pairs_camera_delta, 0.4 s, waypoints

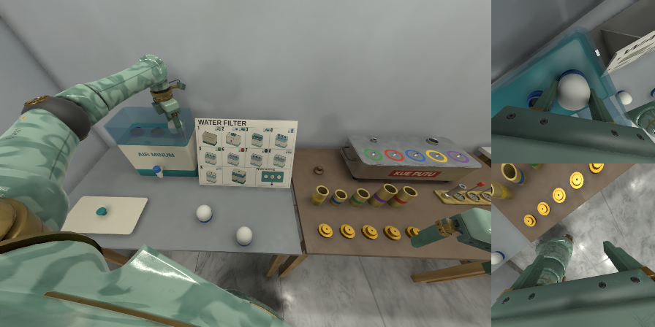R 421 183 331, 0 67 74, 91 30 -27, 110. L -288 -154 673, 2 66 75, 68 54 -49, 56. Base. Head 24 48. Camera 639, 0 -67 -74

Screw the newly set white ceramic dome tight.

R: position x=+0 y=-1 z=+1 rotation rx=-0.1 ry=+0.0 rz=+0.0 | L: position x=+0 y=+5 z=+5 rotation rx=+0.1 ry=+34.1 rz=+38.7 grip=-10 | base forward=+0 left=+0 turn_left=+0.0
